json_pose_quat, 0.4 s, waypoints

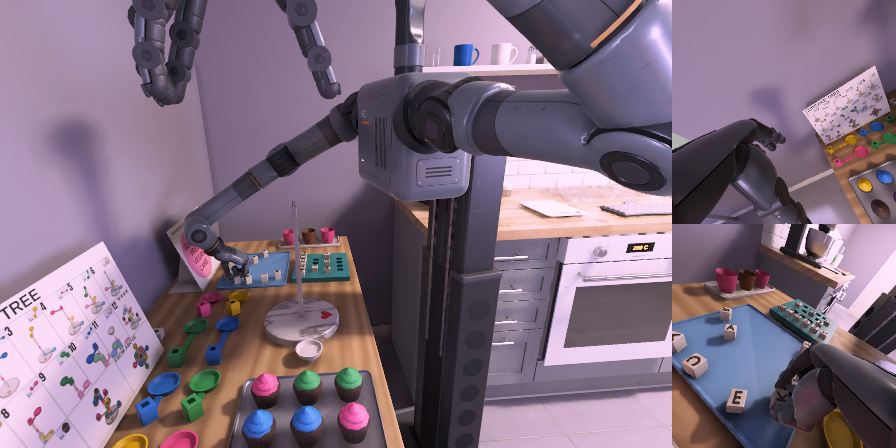R 494 -344 32, 9 -24 -97, -100 -7 -7, 7, tips 16 29 124, 25 61 126, 6 44 75, -13 40 67. L 391 464 571, 0 0 -100, -100 0 0, 96, tips 17 13 122, 29 -106 123, 6 -107 125, -18 -107 121. Base. Camera 395 752 549, -21 -93 -31, -97 23 -3
{"right": {"position": [0.494, -0.344, 0.032], "rotation": [0.060, 0.722, -0.680, 0.116], "gripper": 0.007, "thumb": [0.016, 0.029, 0.124], "index": [0.025, 0.061, 0.126], "middle": [0.006, 0.044, 0.075], "ring": [-0.013, 0.040, 0.067]}, "left": {"position": [0.391, 0.464, 0.571], "rotation": [0.000, 0.707, -0.707, 0.000], "gripper": 0.096, "thumb": [0.017, 0.013, 0.122], "index": [0.029, -0.106, 0.123], "middle": [0.006, -0.107, 0.125], "ring": [-0.018, -0.107, 0.121]}, "base": [0.000, 0.000, 0.000]}

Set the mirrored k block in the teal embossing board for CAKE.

{"right": {"position": [0.495, -0.344, 0.034], "rotation": [0.059, 0.721, -0.681, 0.117], "gripper": 0.000, "thumb": [0.017, 0.040, 0.120], "index": [0.024, 0.050, 0.121], "middle": [0.006, 0.044, 0.072], "ring": [-0.013, 0.040, 0.064]}}
